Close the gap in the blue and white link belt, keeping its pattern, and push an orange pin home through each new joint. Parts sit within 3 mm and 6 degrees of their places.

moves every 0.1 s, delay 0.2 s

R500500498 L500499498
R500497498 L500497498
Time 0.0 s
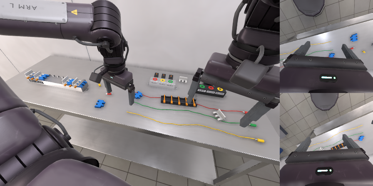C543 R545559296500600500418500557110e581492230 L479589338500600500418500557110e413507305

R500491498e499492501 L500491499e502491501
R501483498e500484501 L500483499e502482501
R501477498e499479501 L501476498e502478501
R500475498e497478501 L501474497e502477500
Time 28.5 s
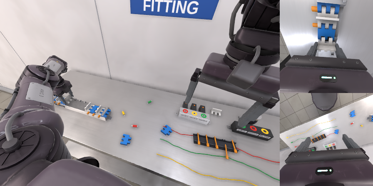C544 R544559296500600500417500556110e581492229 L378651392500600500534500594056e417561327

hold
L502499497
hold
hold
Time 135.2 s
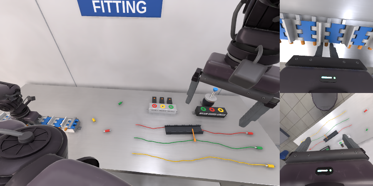C543 R545558296500600500417501556110e581491229 L354655342500600500600500491021e385544284

R516487482501497500500e493490475 L532481495501499500500
R516487483500497500500e491490476 L549491497
R516486484500498500500e492492480 L559496498501499500500
R515487485500498500500 L562498498501499500500
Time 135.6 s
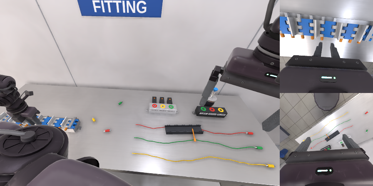C543 R551553290500600500415500553110e580487218 L361644341500600501600500492027e384540277

R513489486500498500500 L563498496502499500500e499505494
R510491489500498500500e492495488 L563498495e498507497
R505495493 L563499494502499499500e499507503
L562500494502498499500e500507510
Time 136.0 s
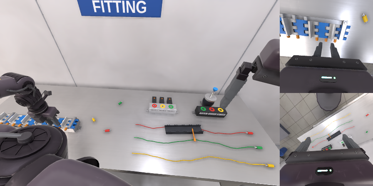C543 R557547284500600500413500550110e578485209 L388643340499600503600501493027e383540272

L563500495e501508519
R500500499 L563500495501499500500e503510527
L563500494501499500500e505511533
L563500494502499500500e509513540
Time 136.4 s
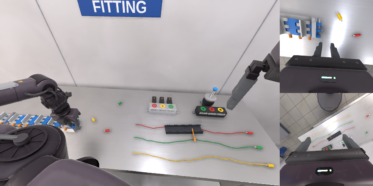C543 R558546283500600500413500549110e576484207 L416643338500600506600500495027e383543276

L563500494e514515547
L563501494501499499500
L563501494502498499500
L563501494
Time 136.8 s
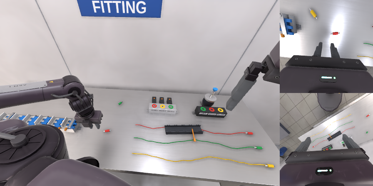C543 R558547282500600500413500549110e577484207 L444644336499600508600501496027e387549293

L562501494501499500500
L563501494502499500500
L564502494502499500500e561511549
L564502493501499500500e568500543
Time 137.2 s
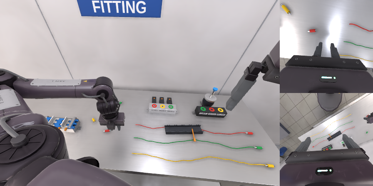C543 R558547282500600500413500549110e577484206 L471645334500600510600501498027e402557317

L564501494502499500500e572489536
L563501493502499499500e576478526
Re497501502 L563501494502499499500e577472517
L562501494502499500500e576475507
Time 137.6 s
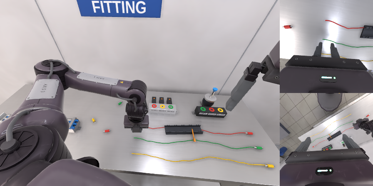C543 R557547282500600500413500549110e576484206 L499646331499599512600501500027e431558336

L562502494502499500500e573485498
L563503494
L562503493501499499500
L563503493502499499500
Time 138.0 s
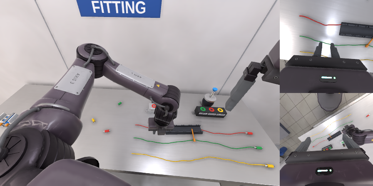C543 R557546282500600500413500549110e576484206 L526647330499599515600501502027e464548339

L562505494
L561505494502499499500
L557505494
L549506495
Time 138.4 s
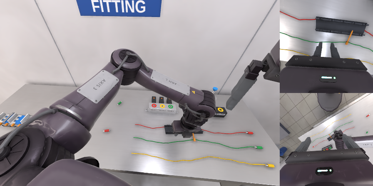C543 R557546282500600500413500549110e575484206 L554649328499599517600501504027e490551332

L532509497501500500500
L515510499
L504507500501500499500
L499504501
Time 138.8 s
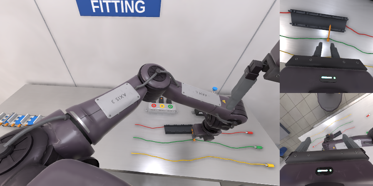C543 R557546282500600500413500549110e574484206 L575652326498598519600501505027e508556318

L497502500
L498501500
hold
hold
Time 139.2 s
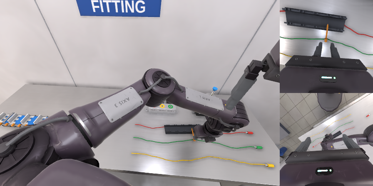C543 R557546282500600500413500549110e575484206 L577654326499598520600500505027e510558317

L498499499
hold
hold
hold
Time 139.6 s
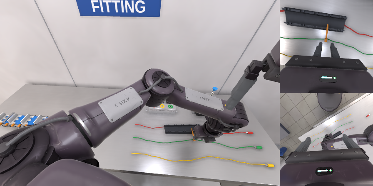C543 R557546282500600500413500549110e575484206 L577655326499598520600500505027e510558317

R497499499 L498499500
L497500501
R497499499
L497499500
hold
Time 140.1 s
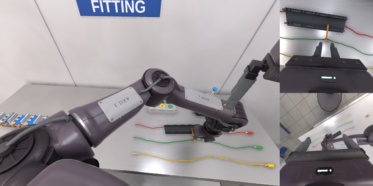C543 R557546282500600500413500549110e575484206 L576655326499598520600500505027e509558317

hold
L499504499500501500500
L498511500500502500500
L498518500501502500500
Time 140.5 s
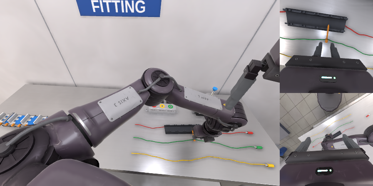C543 R557546282500600500413500549110e575484206 L576655326499598520600500505027e509558317

L498522500501502500500
L499519499
L499513499500500500473e504507493
Le504502495
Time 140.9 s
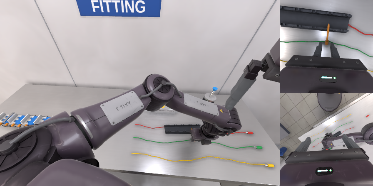C543 R557546282500600500413500549110e574483206 L576663327499598520600500502027e510562316

L498501500
hold
hold
hold
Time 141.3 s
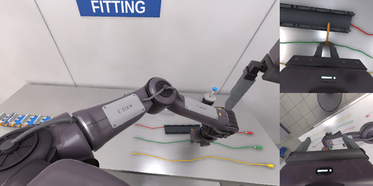C543 R557546282500600500413500549110e575484206 L576666327499598520600500502016e511564314

L499497499
L499489499
L497480499
L492473500
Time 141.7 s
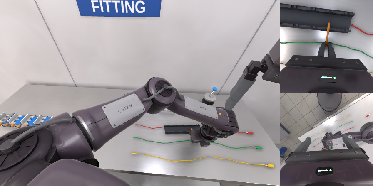C543 R557546282500600500413500549110e575484206 L576666326499598520600500502010e511564314

L484470500499501500500
L466477500498501500500
L449486499497500500500
L439491499497500500500e450487532
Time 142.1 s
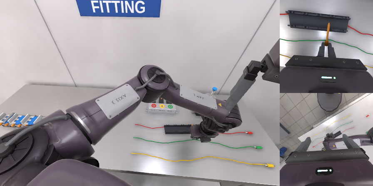C543 R557546282500600500413500549110e575484206 L571654327500598520600500501010e506557320

L435492499497501500500
L434493499497501501500
L434494498497501501500
L435495498496501501500
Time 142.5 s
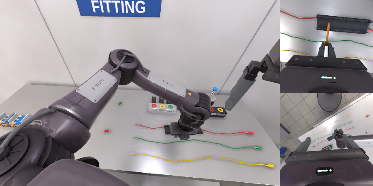C543 R557546282500600500413500549110e575484206 L545650326500599516600500500010e485551334

L436495499496501501500
L435496499497501501500e437494500
L435496498497501501500
L435495498497501501500
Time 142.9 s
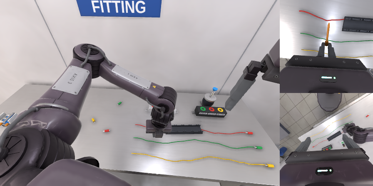C543 R557546282500600500413500549110e575484206 L517648326500599511600500499010e457549340

L435495498497501501500
L436495499497500500500
L437495499497500500500e429510457
L436496498497501501500
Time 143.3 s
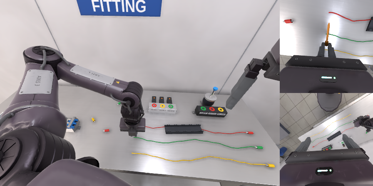C543 R557545282500600500413500549110e575483206 L488645326500600506600501497010e426548334

L437497497498501501500
L437497497497500500500e451517432
L436496498497500500500e464505433
L434496498497501501500e474489440
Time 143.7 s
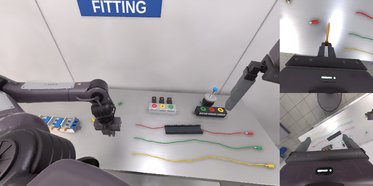C543 R557546282500600500413500549110e576484206 L461645325500600502600500496010e396556309

Re499500501 L435496499498501501500e484475449
L436497499498501501500e492465459
L437497499497501501500e497462469
L436497499497501500500e501471476
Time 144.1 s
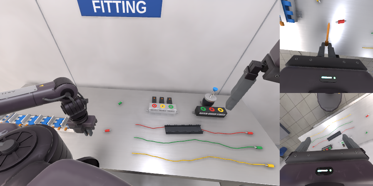C543 R557546282500600500413500549110e576484207 L432643326500600497600500495010e383552282

L436497499498501500500e501483478
L436498498498501501500e501490485
L437499497497501501500e501493494
L437499497497501500500e501495500
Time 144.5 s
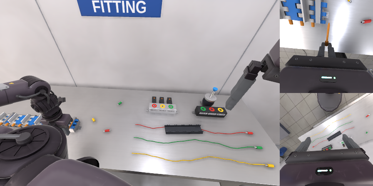C543 R557546282500600500413500549110e576484207 L403642326500600493600500494010e383539269

L437499498497501500500e501496507
L440501498497501501500e501498513
L448504499498501501500e501501516
L466513498e500507515
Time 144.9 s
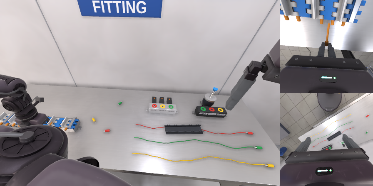C543 R558546283500600500413500549110e577484207 L375642325500599488600499492010e383537269

L483523498
L494526499
L499523499500500500500
L501515499
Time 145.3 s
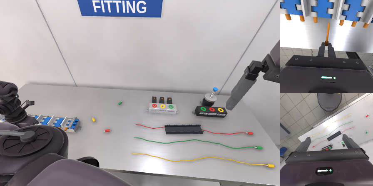C543 R558546282500600500413500549110e577484206 L362650325499599486600500492010e384539275

L501506499
L501502498
hold
hold
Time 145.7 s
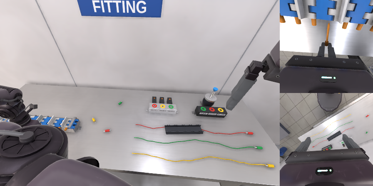C543 R558546282500600500413500549110e577484206 L362656325499599486600500492010e384542278

hold
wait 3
L502499498
L503499498
hold
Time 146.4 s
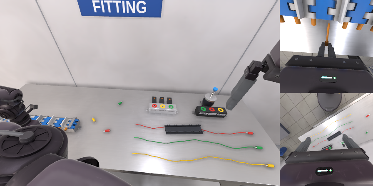C543 R558546282500600500413500549110e576484206 L362656325499599486600500492010e384542278

hold
L500499498
hold
L500499499
L500500501
L500500503
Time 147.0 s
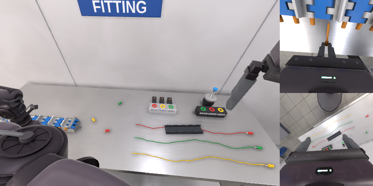C543 R558546282500600500413500549110e576484206 L363656325499599486600500492010e384542278

L500499504
L501499504
L501499504
L501499504
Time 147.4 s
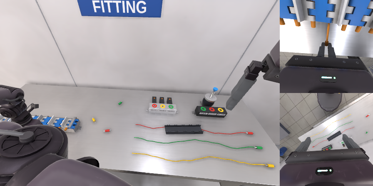C543 R558546282500600500413500549110e576484206 L363656327499599486600500492010e384542279

L501499504
L501499503
L501499503
L501499504
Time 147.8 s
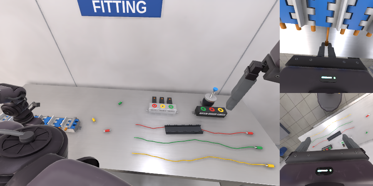C543 R558546282500600500413500549110e576484206 L363656329499599486600500492010e384543281

L500499504
L500499504
L501499504
L501499504
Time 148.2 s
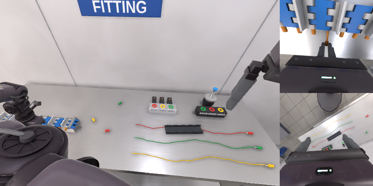C543 R558546282500600500413500549110e576484206 L363656331499599486600499492010e384543283

L501499504
L501499504
L501499504
L501499504
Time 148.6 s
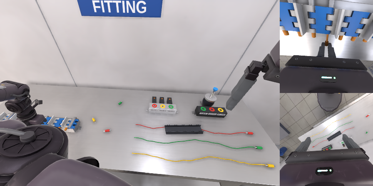C543 R558546282500600500413500549110e577484206 L363656334499599486600500492010e385544285

L500499504
L500499504
L501499504
L501499504
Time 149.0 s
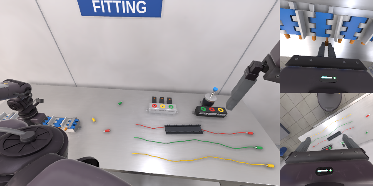C543 R558546282500600500413500549110e576484206 L363656336499599486600499492010e385545287

L501499504
L501499504
L501499504
L501499504
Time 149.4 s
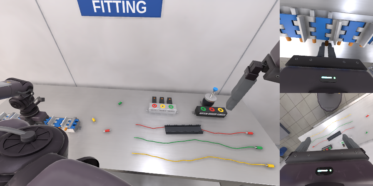C543 R558546282500600500413500549110e576484206 L364656338499599486600500492010e386545289

L501499504
hold
hold
L500499499
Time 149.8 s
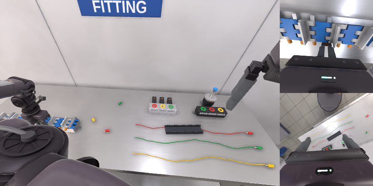C543 R558546282500600500413500549110e576484206 L364656340499599486600500492010e386546291

L500499497500499500510
L500499497500499500507
hold
hold
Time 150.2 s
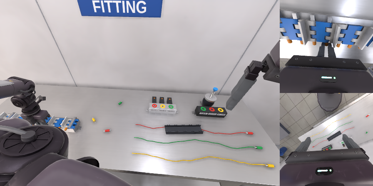C543 R558546282500600500413500549110e576484206 L364656340499599486600499492010e386546291

hold
hold
L500498498
L500493499
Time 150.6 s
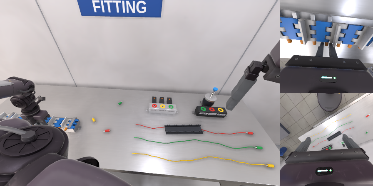C543 R558546282500600500413500549110e577484206 L364656340499599486600500492017e386546291

L500486498500500500540
L500475493500500500540e496495486
L500465488500500500540
L500461485500500500540e498481481
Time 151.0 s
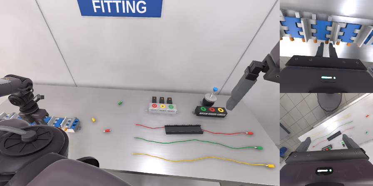C543 R558546282500600500413500549110e577484206 L364652339499599486600500492017e386545289

L499463485500500500540e502473486
L500472489500500500530e504476493
L500483494e504484498
L500493497e502493501
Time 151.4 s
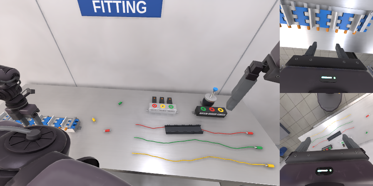C543 R558546282500600500413500549110e577484206 L363636335499599486600500492071e385537281

L500498498
hold
hold
R501499497500500500500
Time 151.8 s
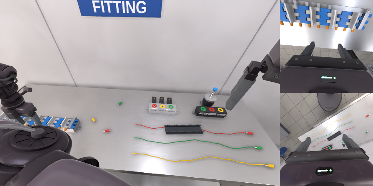C543 R558546282500600500413500549110e576484206 L363633333499599486600500492080e386532279

hold
hold
L500499498
hold
R500500498
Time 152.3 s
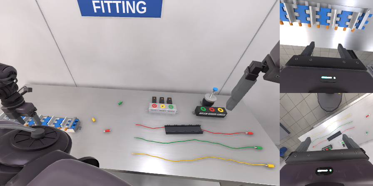C543 R558546282500600500413500549110e576484207 L363633333499599486600500492080e386532280

hold
hold
hold
hold
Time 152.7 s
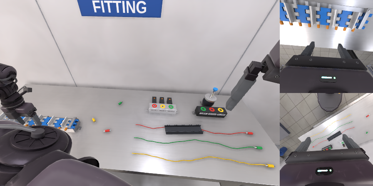C543 R558546282500600500413500549110e576484206 L363633333499599486600500492080e386532279

hold
hold
hold
hold
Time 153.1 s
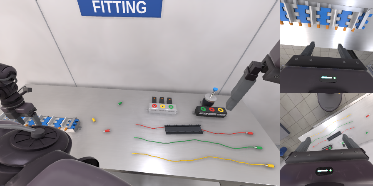C543 R558546282500600500413500549110e576484206 L363633333499599486600500492080e386532279

done
